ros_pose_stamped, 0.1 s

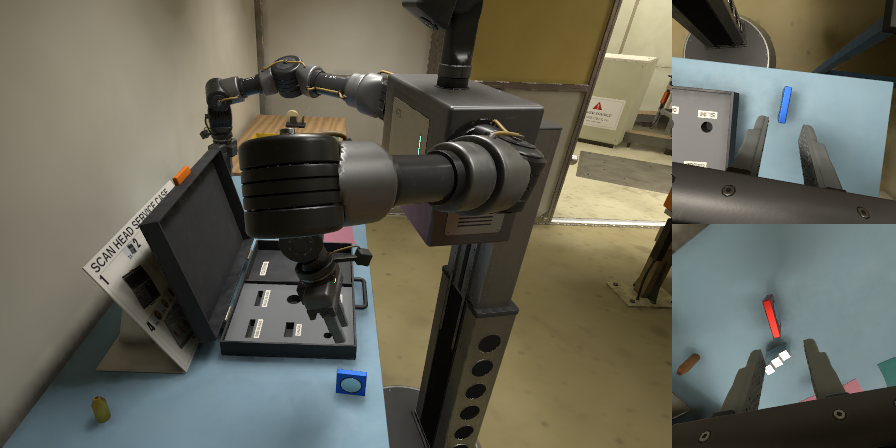R 566 -586 156, 0 0 -100, -48 -88 0, 40. L 311 237 165, -33 10 -94, 30 95 0, 32. Base. Camera 439 800 697, -17 -86 -47, -98 18 3
right_pose: {position: {x: 0.5661, y: -0.5863, z: 0.1565}, orientation: {x: -0.969, y: 0.245, z: -0.001, w: 0.002}}
right_gripper: {position: 0.0401}
left_pose: {position: {x: 0.3110, y: 0.2370, z: 0.1651}, orientation: {x: -0.152, y: -0.973, z: -0.025, w: 0.171}}
left_gripper: {position: 0.0319}
base: {forward: 0.0000, left: 0.0000, turn_left: 0.000}

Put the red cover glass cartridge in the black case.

right_pose: {position: {x: 0.5638, y: -0.5882, z: 0.1571}, orientation: {x: -0.969, y: 0.245, z: -0.002, w: 0.003}}
left_pose: {position: {x: 0.3100, y: 0.2362, z: 0.1658}, orientation: {x: -0.152, y: -0.973, z: -0.025, w: 0.170}}
base: {forward: 0.0055, left: 0.0001, turn_left: 0.031}
